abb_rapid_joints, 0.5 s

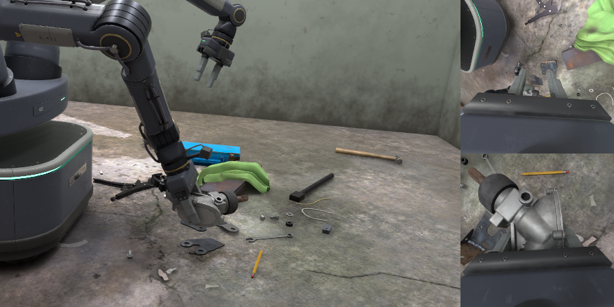R joints 6 88 18 83 53 -36 116, 558 -41 118, 46 5 -89, -10 -99 -10, 77. L joints -7 62 -57 58 35 92 -90, 526 332 398, -31 -27 -91, 74 53 -41, 40. Torso joints 10. Camera 612 -1168 612, 1 96 -28, 100 2 9
T_ROB_R: MoveAbsJ [5.9,88.0,18.5,82.9,53.3,-36.4,116.1], vmax, fine, tool0;
T_ROB_R: g_MoveTo 77.1;
T_ROB_L: MoveAbsJ [-6.6,62.3,-57.2,58.5,34.9,92.0,-89.7], vmax, fine, tool0;
T_ROB_L: g_MoveTo 40.5;
Set_torso [10.0];

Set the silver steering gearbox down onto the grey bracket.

T_ROB_R: MoveAbsJ [-7.9,94.8,20.4,69.7,62.8,-36.5,103.0], vmax, fine, tool0;
T_ROB_R: g_MoveTo 67.2;
